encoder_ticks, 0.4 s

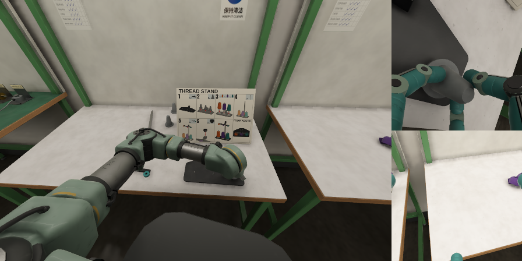R joints 53 108 -47 133 -146 40 -6, 461 -472 356, 94 -3 -34, -20 -86 -47, 142, tips 0 -82 147, 71 41 147, -71 41 147. L joints 69 14 -87 114 70 -108 -67, 503 -49 73, 55 -18 -81, 77 -26 58, 26, tips 0 17 145, 21 -11 146, -20 -11 146. Torso joints 307. Base. Head 15 40. Camera 106 19 591, 73 20 -65, 26 -97 0
2646,3280,1512,3563,392,2508,1975,142,0,-82,147,71,41,147,-71,41,147,2838,2207,1060,3340,2845,822,1281,26,0,17,145,21,-11,146,-20,-11,146,307,0,0,2048,2217,2507

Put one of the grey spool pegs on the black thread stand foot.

2646,3280,1512,3563,392,2508,1975,142,0,-82,147,71,41,147,-71,41,147,2819,2206,1052,3324,2813,843,1265,11,0,10,141,-1,-5,135,2,-5,135,307,0,0,2048,2217,2507
